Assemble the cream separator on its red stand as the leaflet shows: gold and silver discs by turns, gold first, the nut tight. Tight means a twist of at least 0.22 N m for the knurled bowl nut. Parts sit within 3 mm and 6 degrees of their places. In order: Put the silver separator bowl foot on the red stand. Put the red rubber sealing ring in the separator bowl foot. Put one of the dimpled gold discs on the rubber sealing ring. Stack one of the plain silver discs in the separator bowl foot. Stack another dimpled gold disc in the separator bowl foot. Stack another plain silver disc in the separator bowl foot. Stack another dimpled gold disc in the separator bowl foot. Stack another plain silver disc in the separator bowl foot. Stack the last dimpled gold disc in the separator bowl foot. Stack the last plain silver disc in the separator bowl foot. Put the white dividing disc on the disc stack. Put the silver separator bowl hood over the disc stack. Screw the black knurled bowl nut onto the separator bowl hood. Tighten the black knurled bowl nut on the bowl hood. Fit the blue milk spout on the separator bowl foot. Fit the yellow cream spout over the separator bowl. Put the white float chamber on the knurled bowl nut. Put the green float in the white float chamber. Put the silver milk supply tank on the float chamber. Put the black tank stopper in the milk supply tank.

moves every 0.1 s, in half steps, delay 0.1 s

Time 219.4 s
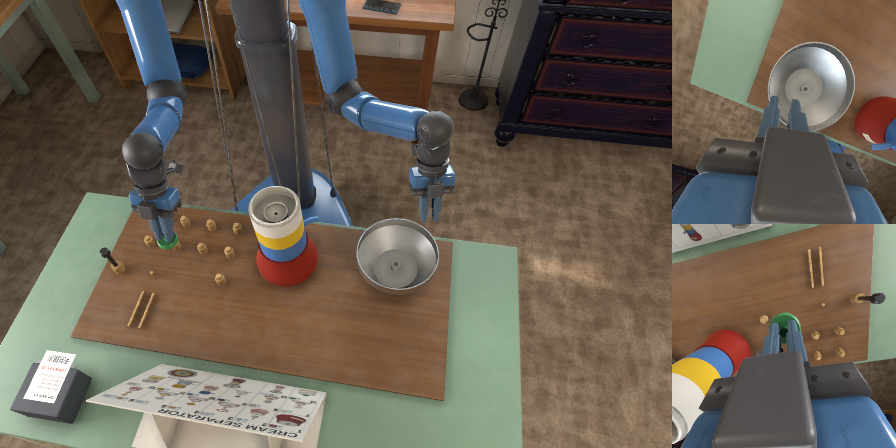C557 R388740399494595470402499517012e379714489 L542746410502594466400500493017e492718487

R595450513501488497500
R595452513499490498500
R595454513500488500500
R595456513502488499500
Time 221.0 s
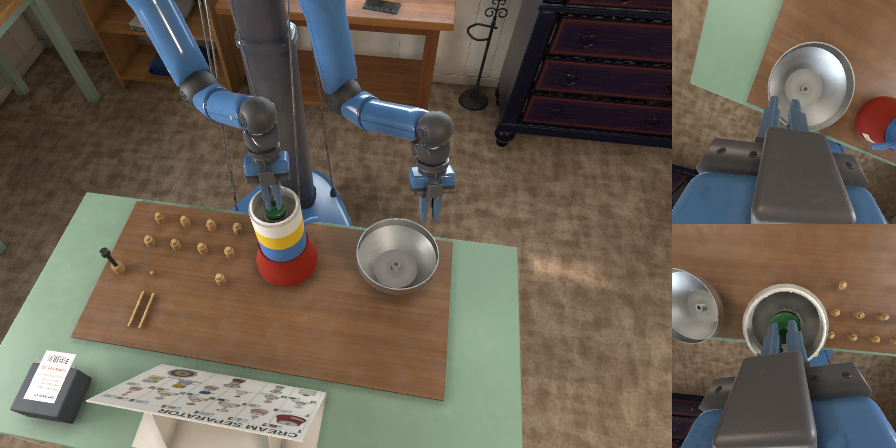C557 R450733413502595470400500491012e402709487 L542746410502594466400500493017e492718487

R498506501
R497514499
R497514499
R500510500
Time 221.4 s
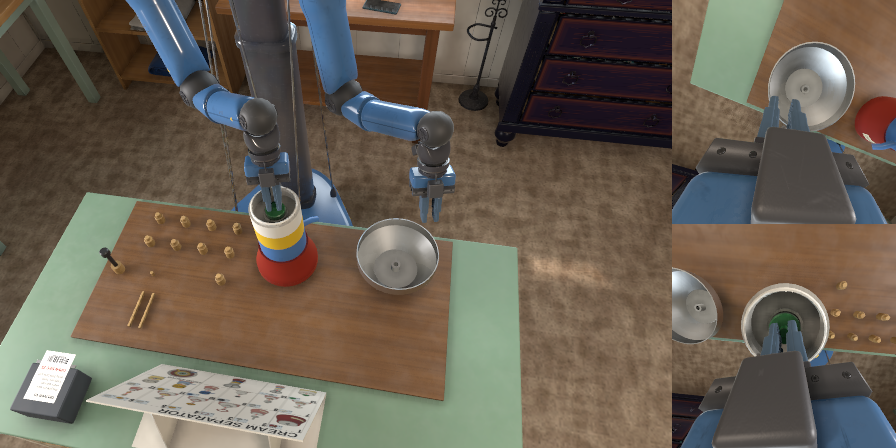C557 R450735413502595470400500491012e401709487 L542746410502594466400500493017e492718487

R500506500
hold
hold
R500500500500500500514
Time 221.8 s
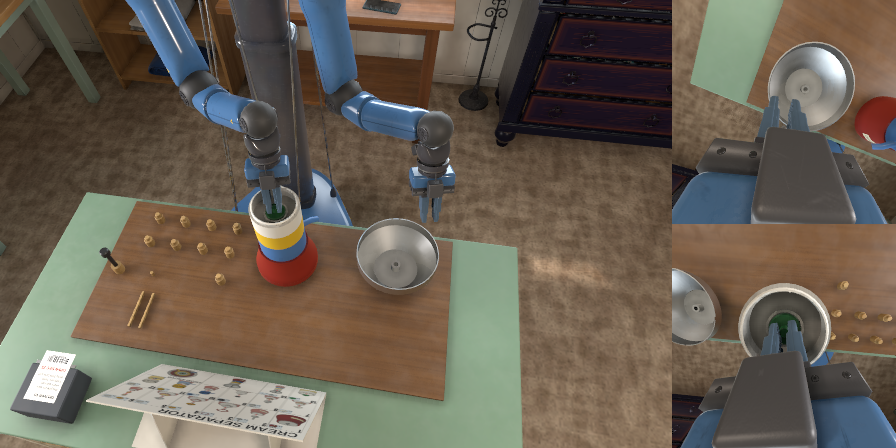C557 R450736413502595470400499491012e401709488 L542746410502594466400500493017e492718487

hold
hold
hold
hold
hold
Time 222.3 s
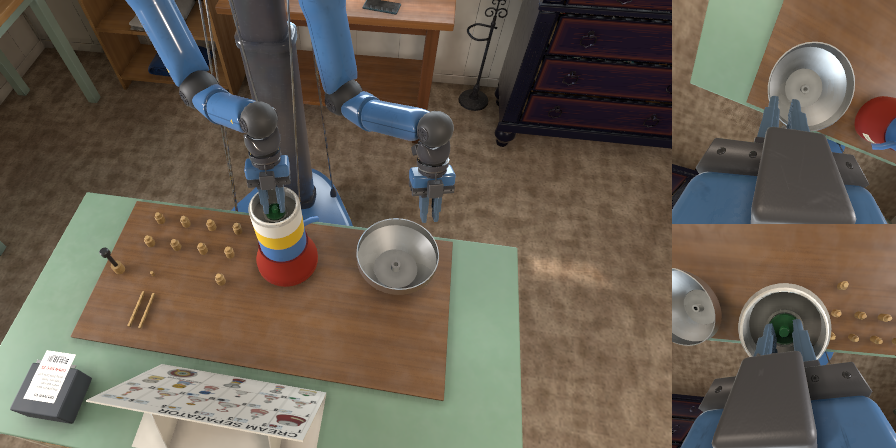C557 R450737413502595470400499491026e401709488 L542746410502594466400500493017e492718487

R498486501
R498464501
R488442499
R467428499500504500500
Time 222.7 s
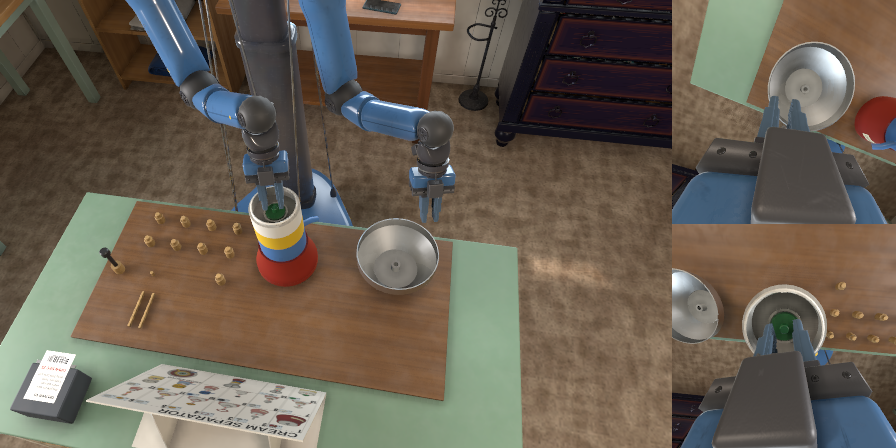C557 R450731413502595470400500491026e402709487 L542746410502594466400500493017e492718487

R440444498500508500500
R413482496500512500500
R397508495500514500500
R394516496498514501500
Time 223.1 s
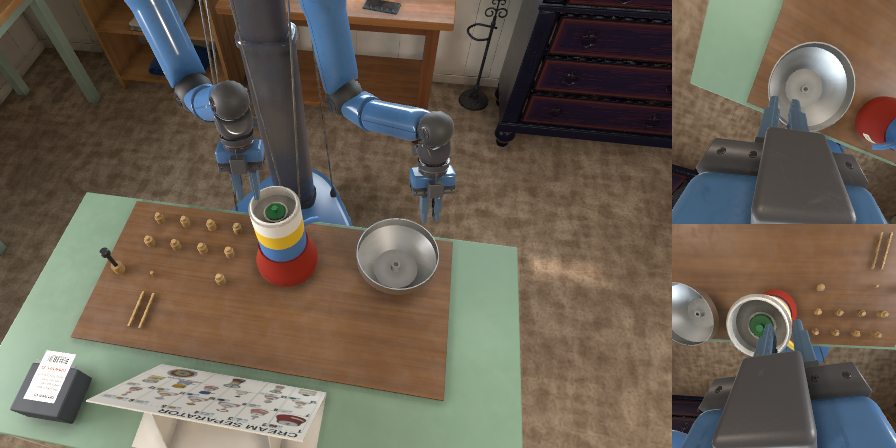C557 R432723412500595470400500499026e395711486 L542746410502594466400500493017e492718487

R394518496498514501500
R395518496498514501500
R395514496499514503500
R396512497499514503500
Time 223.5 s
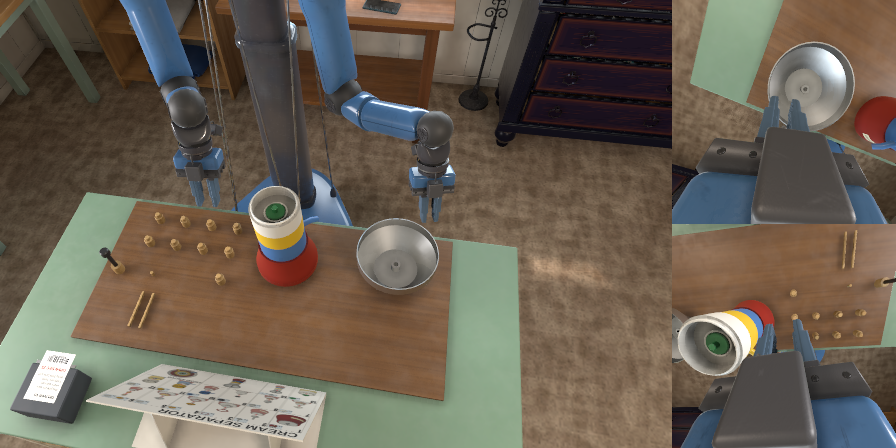C557 R411726411498595468400500509026e387714491 L542746410502594466400500493017e492718487

R396512497500514500500
R395510496500514500500
R394508496498514501500
R395506496498514501500
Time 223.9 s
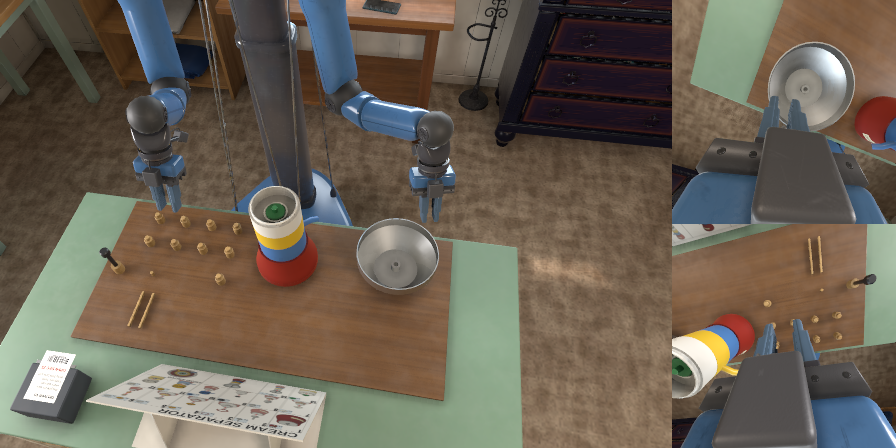C557 R387729410494595469402500519026e379716494 L542746410502594466400500493017e492718487

R396504497499514503500
R394500498499514503500
R395498496499514503500
R395498494499514503500
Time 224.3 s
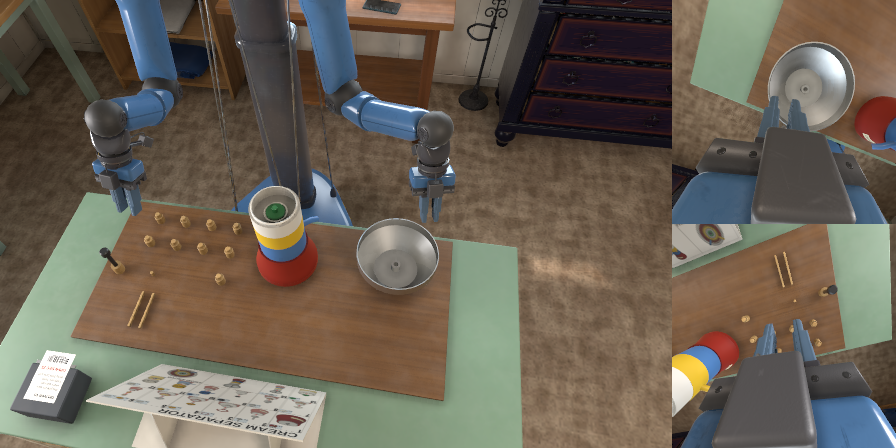C557 R364730409491594469404500529026e373717496 L542746410502594466400500493017e492718487

R397496495498514501500
R404496496498514501500
R422496497499510503500
R449496498499506503500
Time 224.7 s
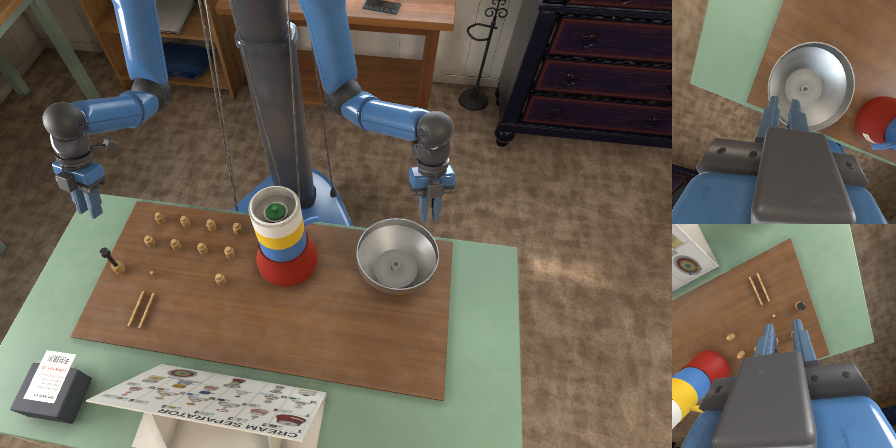C557 R342729408487594469408500539026e367716493 L542746410502594466400500493017e492718487

R475496498
R493498499
hold
hold
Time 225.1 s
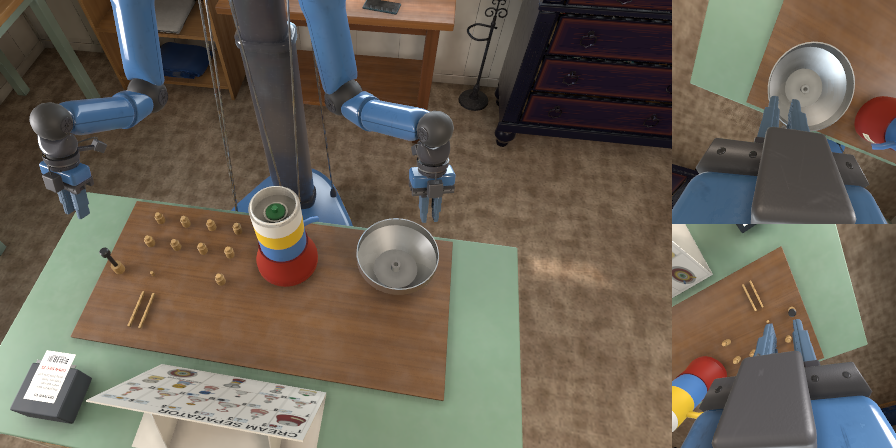C557 R337729408486594469409500540026e365715492 L542746410502594466400500493017e492718487

hold
R500494500 L500494500
R500482500e500482500 L500482500e500482500
R500466500e500464500 L500466500e500464500
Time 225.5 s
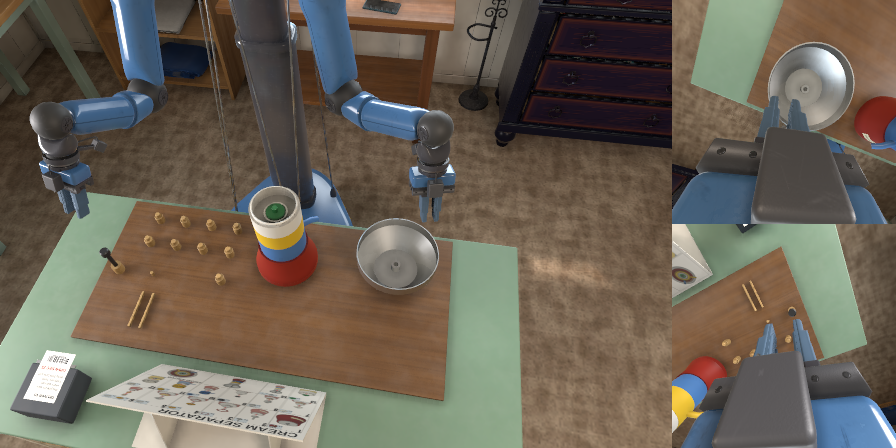C557 R337727408486594469409500541026e365714491 L542744410502594466400500493017e492717487

R500454500e499456498 L500454500e500456500
R499450503e498458496 L499450503e501458497
R499452503e498460496 L500452500e501460497
R500464500e501462502 L500462500e500462500
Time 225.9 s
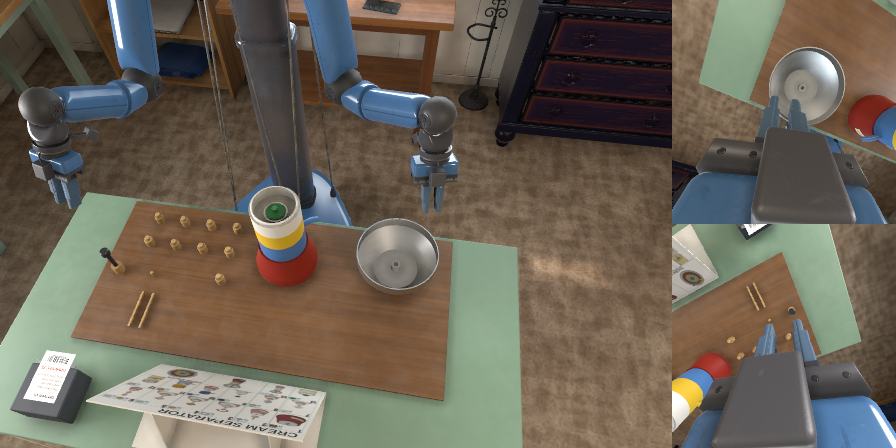C557 R337717408486594469409500541026e365706491 L542734410502594466400500493017e492710487

R500478500e502468505 L500478500e497466503
hold
R500500500
hold
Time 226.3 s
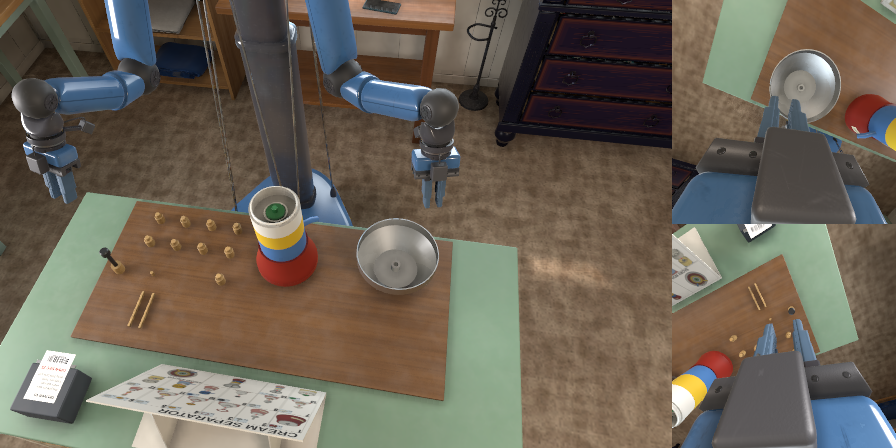C557 R337714408486594469409500541026e365700492 L542731410502594466400500493017e492703487

hold
hold
B500503500
B499509500
B497518500
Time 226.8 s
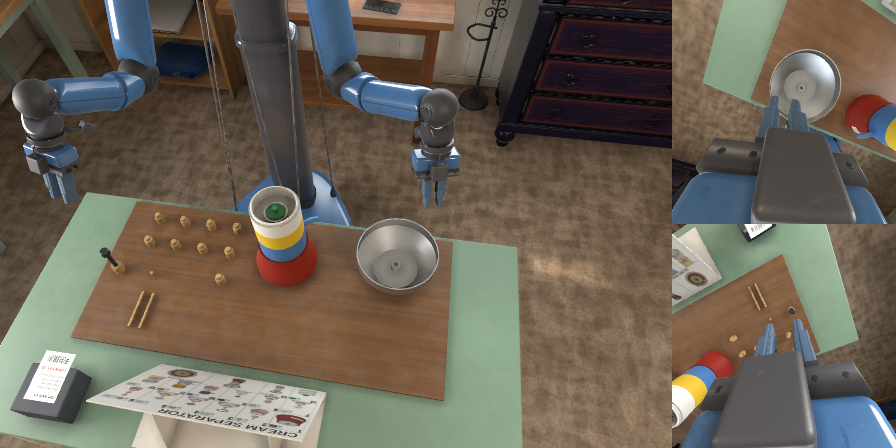C557 R337714408486594469409500540026e367700492 L542730410502594466400500493017e494703487

B494526500
B493534500
B492540500
B491544500
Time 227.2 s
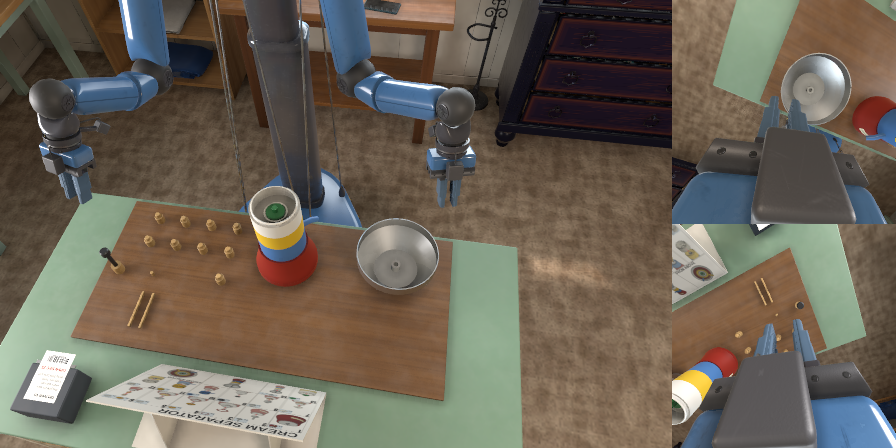C557 R347714408486594469409500540026e376700492 L552730410503594466400500493017e504703488

B490546500
B491546500
B491544500
B492540500
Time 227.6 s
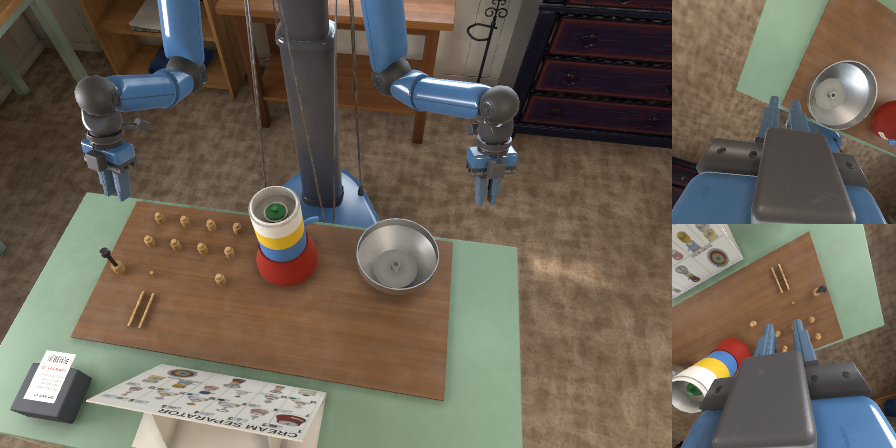C557 R369713409486594469409500540026e397700492 L574731411502594466400500493017e524703488

B493535500
B494528500
B496520500
B498511500
